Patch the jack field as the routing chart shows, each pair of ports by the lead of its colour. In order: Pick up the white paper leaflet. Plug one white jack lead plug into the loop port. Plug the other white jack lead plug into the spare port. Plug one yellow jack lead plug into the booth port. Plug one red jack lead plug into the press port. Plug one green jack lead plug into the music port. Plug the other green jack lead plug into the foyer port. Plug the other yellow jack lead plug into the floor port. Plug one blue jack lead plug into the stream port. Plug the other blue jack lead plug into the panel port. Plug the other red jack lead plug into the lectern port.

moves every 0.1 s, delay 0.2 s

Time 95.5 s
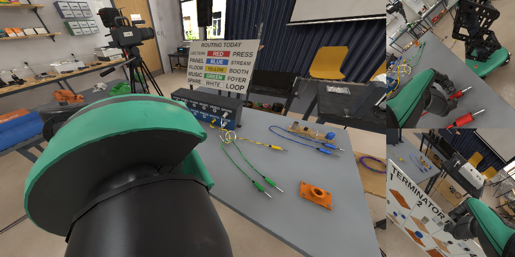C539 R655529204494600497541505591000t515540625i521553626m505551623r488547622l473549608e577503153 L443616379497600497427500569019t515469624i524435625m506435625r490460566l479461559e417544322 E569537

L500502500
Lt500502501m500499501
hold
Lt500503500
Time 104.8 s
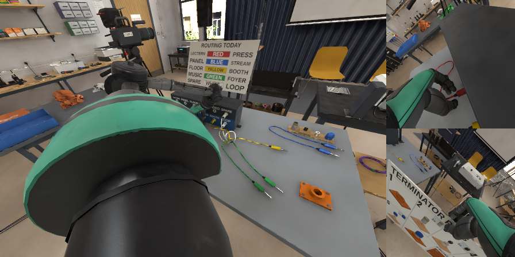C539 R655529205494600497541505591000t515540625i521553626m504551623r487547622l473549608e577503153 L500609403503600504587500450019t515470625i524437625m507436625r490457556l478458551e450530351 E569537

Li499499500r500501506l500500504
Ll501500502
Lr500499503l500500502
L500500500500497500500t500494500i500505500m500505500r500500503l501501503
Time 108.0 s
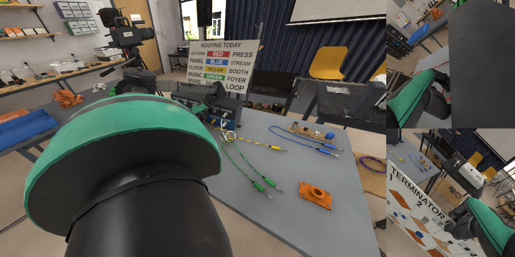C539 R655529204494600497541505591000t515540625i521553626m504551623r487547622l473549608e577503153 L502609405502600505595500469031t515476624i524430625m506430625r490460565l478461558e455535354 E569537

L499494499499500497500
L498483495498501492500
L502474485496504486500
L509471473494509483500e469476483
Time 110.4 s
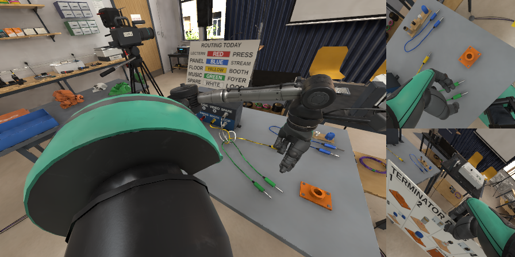C539 R655529204494600497541505591000t515540625i521553626m504551623r487547622l473549608e577503153 L564590304456583465431444453030t515476624i524430626m506431625r490460566l479461560e499555352 E569537

L524520459504516490500
L519518467505511488500
L514517475504506487500
L508516484503503488500
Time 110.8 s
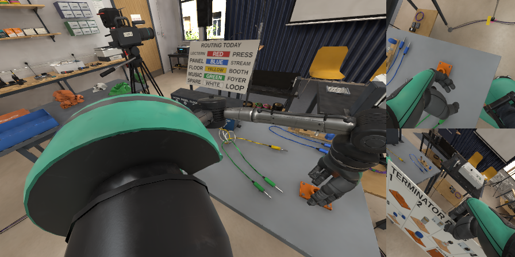C539 R655529204494600497541505591000t515540625i521553626m504551623r487547622l473549608e577503153 L576599286456588482416452473030t515476624i524430626m506431625r490460566l479461560e514561344 E569537

L503512492502501491500
L501506497
hold
hold
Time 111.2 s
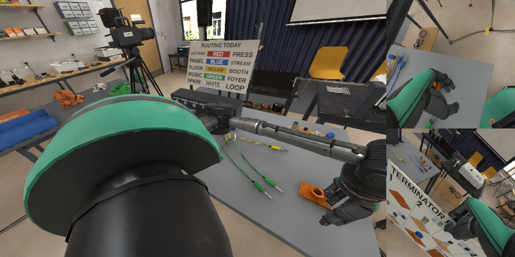C539 R655529204494600497541505591000t515540625i521553626m504551623r487547622l473549608e577503153 L579604280468594487409466476030t515476624i524430626m506431625r490460566l479461560e514564343 E569537

hold
hold
B500500501
B499502510
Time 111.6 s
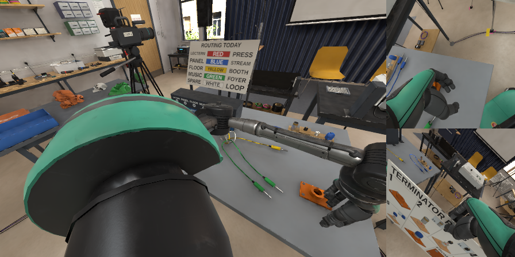C539 R655529204494600497541505591000t515540625i521553626m504551623r487547622l473549608e577503153 L580604280468594487409466476030t515476624i524430626m506431625r490460566l479461560e514564343 E569537

B497506525
B495510543
B493513557
B492515567
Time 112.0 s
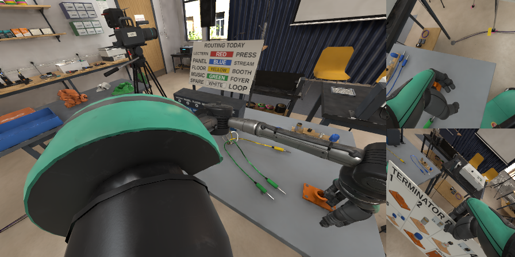C539 R655529204493600498541505591000t515540625i521553626m504551623r487547622l473549608e577503156 L579605280468594488409466475030t515476624i524430626m506431625r490460566l479461560e511564345 E569537

B492516570
B492515568
B493513560
B495510547
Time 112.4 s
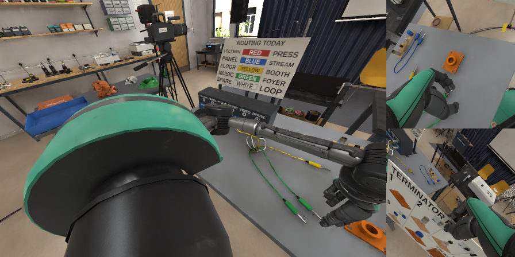C539 R655529205494600497541505591000t515540625i521553626m504551623r487547622l473549608e578503155 L580604280468594487409466475030t515476624i524430626m506431625r490460566l479461560e511564343 E569537

B497506529
hold
hold
hold
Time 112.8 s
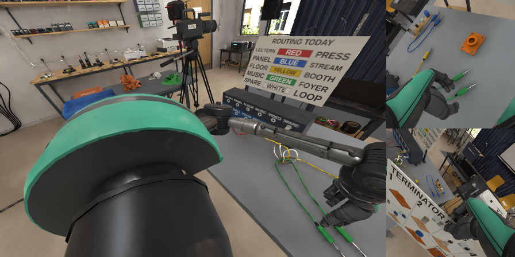C539 R655528205494600497541506591000t515540625i521553626m504551623r487548622l473549608e577503152 L580604280468594487409466476030t515476624i524430626m506431625r490460566l479461560e514564342 E569537

hold
hold
hold
hold
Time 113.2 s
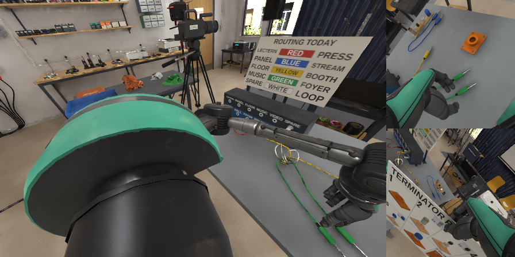C539 R655529204493600497541505591000t515540625i521553626m504551623r487548622l473549608e577503153 L580604280468594487409466475030t515476624i524430626m506431625r490460566l479461560e514564343 E569537

hold
L500502498501500497500t500499500i500502500m500501500
L499504498502500493500
L498506497503500490500t501492499i499505499m500504499r500500499l500500499
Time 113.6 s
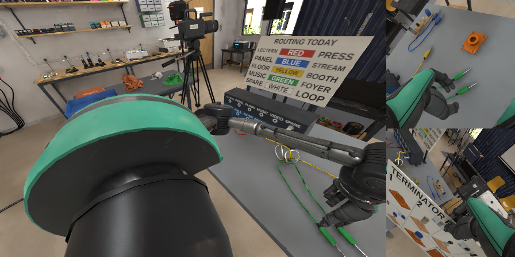C539 R655529205494600497541505591000t515540625i521553626m504551623r487548622l473549608e577503153 L580604280468594487409466475030t515476624i524430626m506431625r490460566l479461560e514564343 E569537

L498507496503501488500t500501500i500501500m499500500r499500500l499500500
L499508495503501487500t500494499i499504499m500503499r500500499l500500499
L499508495503501487500t499501501i500499501m500500501r500500501l500500501
L499508495503500488500t500495499i500502499m500502499r500500499l501500500
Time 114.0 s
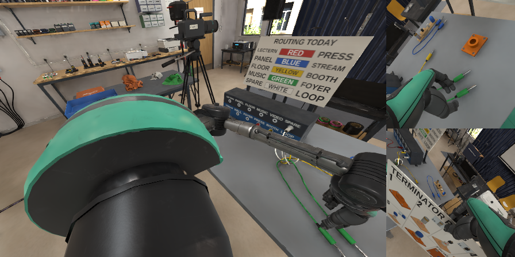C539 R655529204494600497541505591000t515540625i521553626m504551623r487548622l473549608e577503153 L580607279482598491405481475024t515473624i524434625m506433625r490460566l478461559e511566344 E569537

L499509495503500489500t500502501i501498501m500499501r500500501
L499513497502500491500i500499500
L499516498501500494500m500499501
L499515500
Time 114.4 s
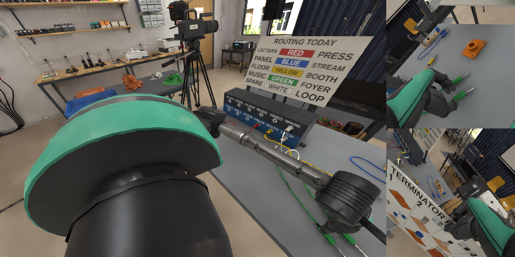C539 R655529204494600497541505591000t515540625i521553626m504551623r487548622l473549608e577503153 L581611277499600495403497475022t515471624i524434625m506434625r490460566l479461559e507569344 E569537

L499512500
hold
hold
L499502500
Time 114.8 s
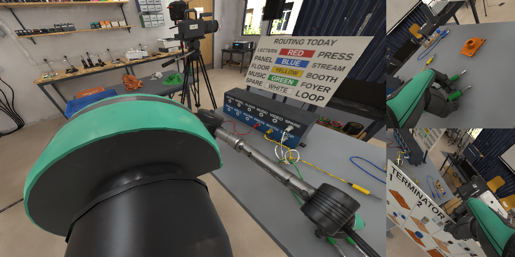C539 R655529204494600497541505591000t515540625i521553626m504551623r487548622l473549608e577503153 L581616277502600496403501475024t515473625i523434625m506434625r490460566l479461559e506571344 E569537

hold
Lt500501500
Lt500494500i500505500m500505500
L500501499
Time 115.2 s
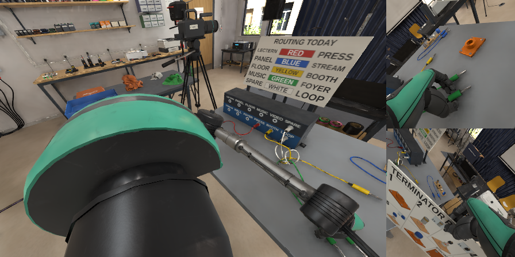C539 R655529204494600497541505591000t515540625i521553626m504551623r487548622l473549608e577503153 L581616277502600496403501475024t515473625i523434625m506433625r490460566l479461559e506571344 E569537

Li500505500m500505500
Lt501493499i500505500m500505500
L500501500t501493499i500505500m500505500
Li500505500m500505500
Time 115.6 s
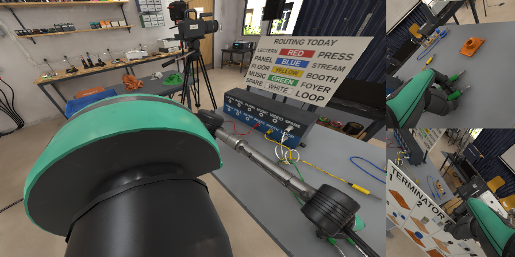C539 R655529204494600497541505591000t515540625i521553626m504551623r487548622l473549608e577503153 L581616276502600496403501475016t514469625i523439625m506439625r490460566l479461559e506571344 E569537

Ri498476488m501494497r501497498 Li500502499m500502499
Lt501487496i499505498m500505498r500500498l500500498
Lt502480493i498508497m500508496r500500497
Ri497477488m500492495 Lt502479492i498509496m499509495r500500497l501500497
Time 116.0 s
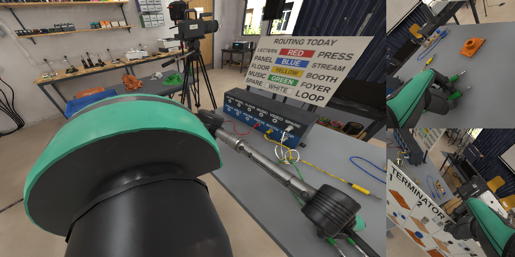C539 R655529204494600497541505591000t515540625i521553626m504551623r487548622l473549608e577503153 L581616276502600496403501475012t515468625i524441626m506441626r490460566l479461559e506571343 E569537

Lt502479492i498511496m499510495r500500497
Ri497478489 Lr500500497l501499497
Ri497479490m501494497r501495498 Lm500510496r500500497
L500499500500500501500
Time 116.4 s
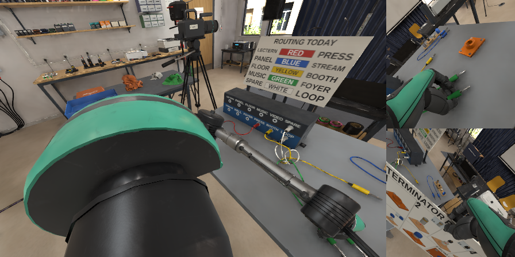C539 R655529204494600497541505591000t515540625i522552626m504551623r487549622l473549608e577503153 L581616276502600496403501475009t515466624i523442625m506441625r490460562l480461556e506571343 E569537

L501489502499500506500r500500497l500500498
Ri498476488m500492495 L502477507497499511500e511485503
L502469522495493515500
L501468538494487517500r499499498l500499499
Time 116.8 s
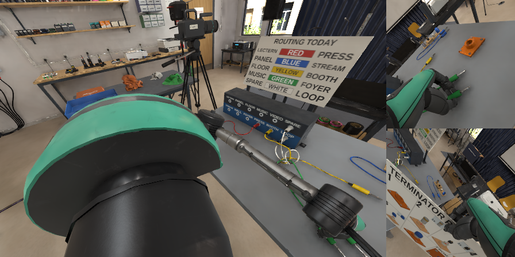C539 R655529204494600497541505591000t515540624i521553626m505551623r488548622l473549608e577503153 L581614277497600495403496475009t515466624i523442625m507441625r491460559l479460553e509568344 E569537

Rm501493496 L500469553494478515500
L499472561494471512500
L497476564495465507500r500498499l500499499
L495479563497463504500
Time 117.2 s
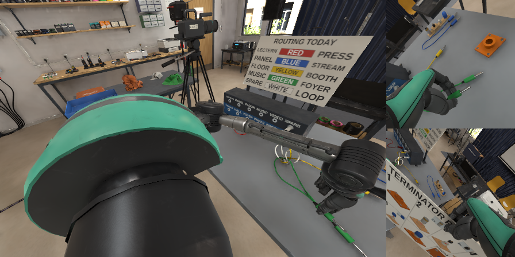C539 R655529204494600497541505591000t515540625i521553626m504551623r488548622l473549608e577503153 L580601293479596484414474455009t515466624i523442625m507441625r490460557l479459552e505561348 E569537

L492482559499462502500e479485511
L489484556499461502500e480485510
L486486555498461501500
L483488554498462501500
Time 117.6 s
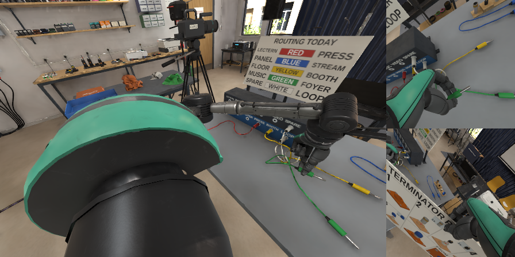C539 R655529204494600497541505591000t515540625i521553626m505551623r488548622l473549608e577503153 L579593317487594469449467421009t515466624i523442625m507441625r490458556l478458551e497555353 E569537

L479490554498462501500
L476491554498462501500
L472493555500462500500
L468495554502464501500
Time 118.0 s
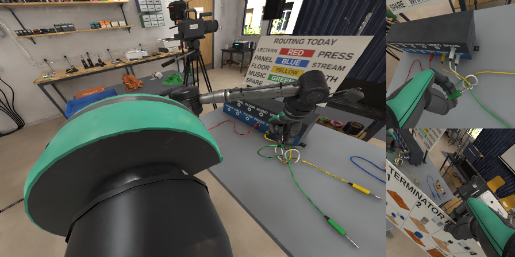C539 R655529204494600497541505591000t515540625i521553626m505551623r488548622l473549608e577503153 L572589339505593463497463407009t515466624i523442625m507441625r490458556l478458551e486551356 E569537

L469497551506469502500
L472499547509475504500
L479503540511482507500
L485508532512488508500
